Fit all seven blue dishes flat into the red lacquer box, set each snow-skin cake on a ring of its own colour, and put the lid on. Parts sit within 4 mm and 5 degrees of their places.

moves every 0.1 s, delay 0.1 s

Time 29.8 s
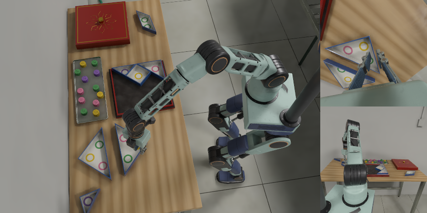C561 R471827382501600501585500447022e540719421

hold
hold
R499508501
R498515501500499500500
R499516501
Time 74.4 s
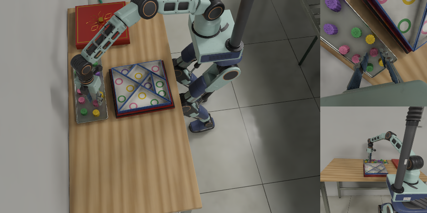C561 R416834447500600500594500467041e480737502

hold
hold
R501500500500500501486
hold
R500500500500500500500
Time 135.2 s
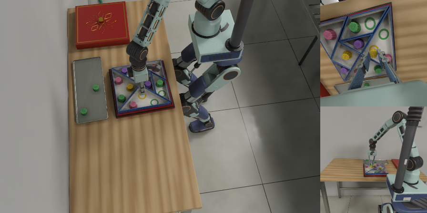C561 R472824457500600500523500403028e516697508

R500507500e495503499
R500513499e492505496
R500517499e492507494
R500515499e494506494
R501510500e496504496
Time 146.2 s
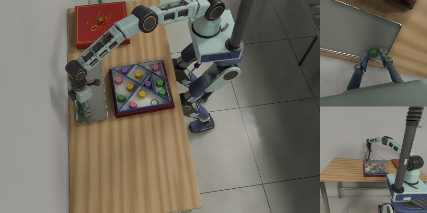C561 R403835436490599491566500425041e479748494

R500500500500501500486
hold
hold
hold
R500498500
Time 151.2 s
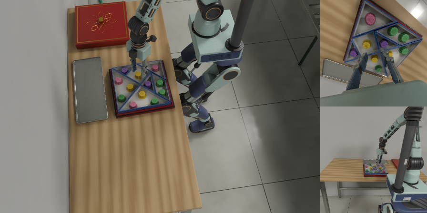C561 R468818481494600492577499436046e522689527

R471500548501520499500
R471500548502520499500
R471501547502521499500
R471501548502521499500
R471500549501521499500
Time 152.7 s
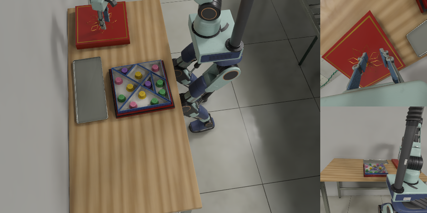C561 R424818557499600500473500404046e499702547

R479505537500516500500
R485506524500511500500
R493504512
hold
R500500500
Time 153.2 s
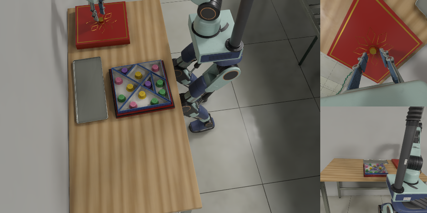C561 R414820574500600499449500414046e490712554

hold
R500501500
R502504499
R503507499501501500500
R502511499
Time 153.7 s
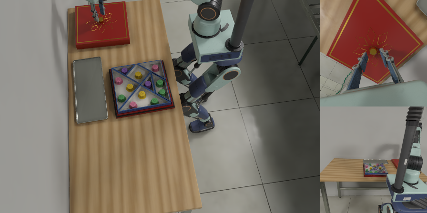C561 R415821574500600500449500414046e490711554

R501513500500500500500
R500514501
R500513500
R500509500
R499504500
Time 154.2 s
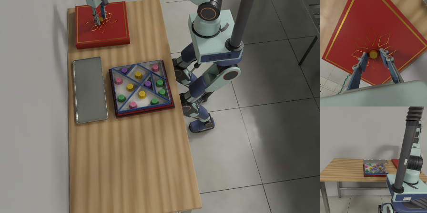C561 R415828574500600500449500414046e488714554

hold
R500500500
R500500500500500500460
R500500500500500500460
R500500500500500500460
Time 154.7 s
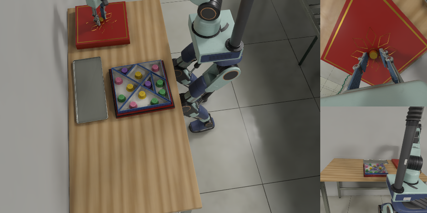C561 R415828574500600500449500414039e488714554

R501500500500500500467
hold
hold
R500498500
R500487500
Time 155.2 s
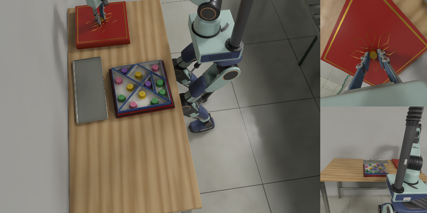C561 R415828574500600500449500414028e488714554

R500474499
R502465492
R507466483500499500500
R513475469
R517484458500499500500
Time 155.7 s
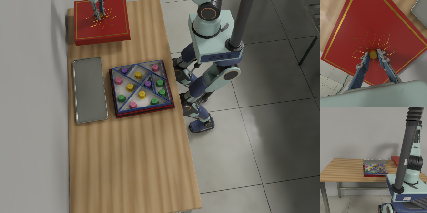C561 R416817571500600500449500414028e493708551

R520492453
R521496451500498499500
R520498452
R520499451499499499500
R520499452
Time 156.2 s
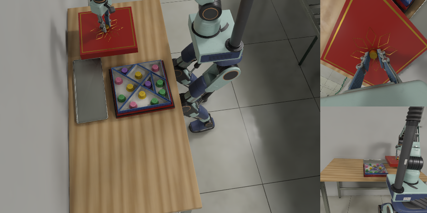C561 R426813546500600501451501413028e503699540

R521499451499499499500
R520498451500498500500
R520498452
R521498451499498499500
R520498451
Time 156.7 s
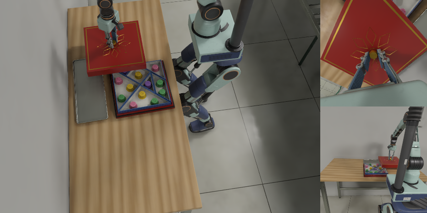C561 R438813517500600501453501412028e510695531

R520499452
R521499451499499500500
R520500452
R518501456
R514504466500499499500
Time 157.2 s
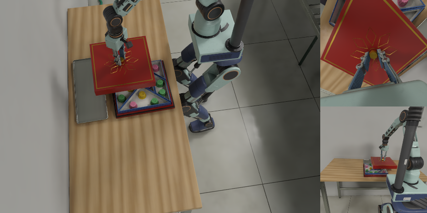C561 R447813493500600500454500411028e514694522

R510504478
R505502489499499500500
R502500497
hold
hold
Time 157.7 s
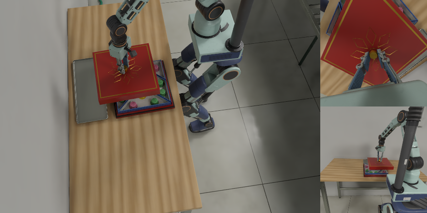C561 R452815482500600500455500411028e514694518

R511498493
R523498485
R534499478
R538501476
R532504480
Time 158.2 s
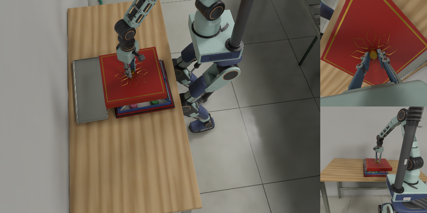C561 R463815475500600500455500411028e519693517

R520505487500499500500
R510504494
hold
hold
hold
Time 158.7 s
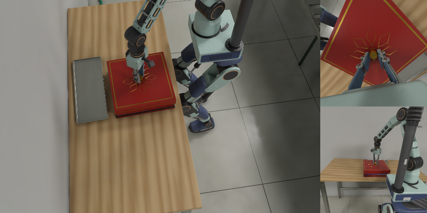C561 R470817470500600500456500410028e522692515

hold
R500501500
R500503500
R500505500
R500504500
R500504500
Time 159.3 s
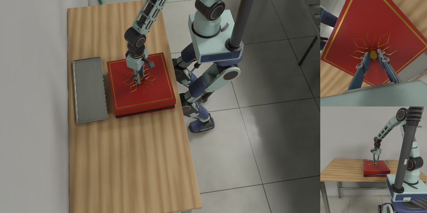C561 R470819470500600500456500410028e521692514

R500504500
R500504500
R500504500
R501504501
R500504500
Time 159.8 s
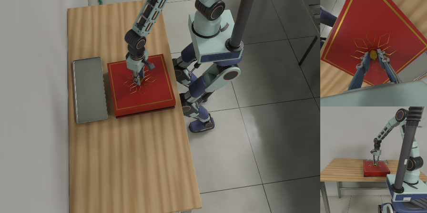C561 R470822470500600500456500410028e520693513

R500504500
R500505500
R501504500501500500500
R500504500
hold
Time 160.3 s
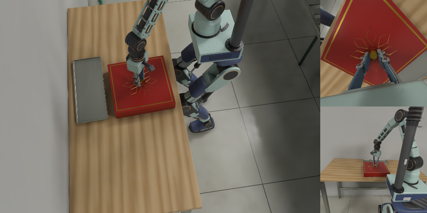C561 R470825470499600500455500411028e518694512

R500499500
hold
hold
hold
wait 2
R500500500500500500524
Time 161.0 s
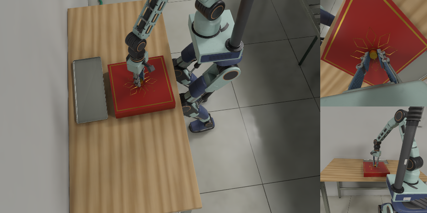C561 R470825470499600500455500411028e518694512

hold
hold
hold
hold
hold
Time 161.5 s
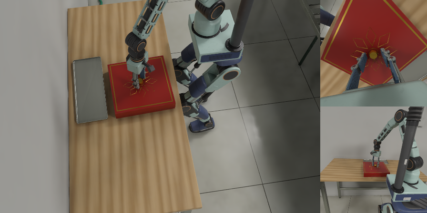C561 R470825470499600500455500411052e518694512

R501493500
R501480500
R502468502
R504460504
R509459508
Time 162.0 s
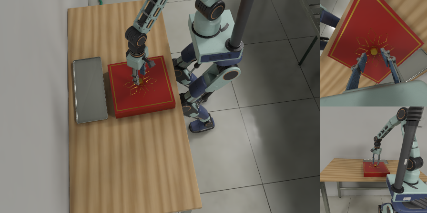C561 R471815470499600500455500411052e522692515

R515461512
R518470515
R517480514
R514489511
R509494508
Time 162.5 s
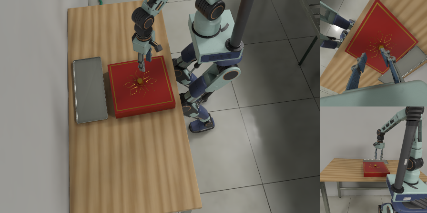C561 R479799477499600500455499411052e537685525

R504497504
R501500501
hold
hold
hold
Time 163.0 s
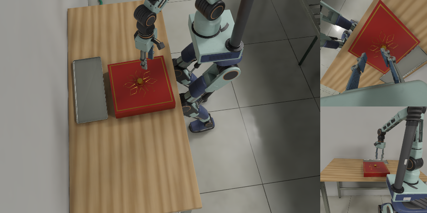C561 R481798478499600500455500411052e540684527

hold
hold
hold
hold
hold
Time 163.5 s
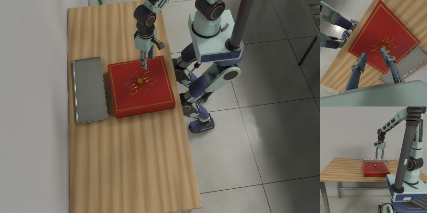C561 R481798478499600500455500411052e540684527

hold
hold
hold
hold
hold
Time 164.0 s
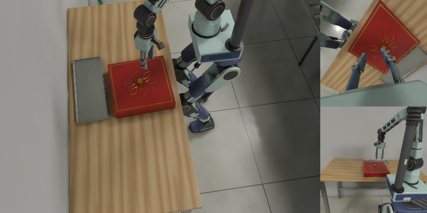C561 R481798478499600500455500411052e540684527

done
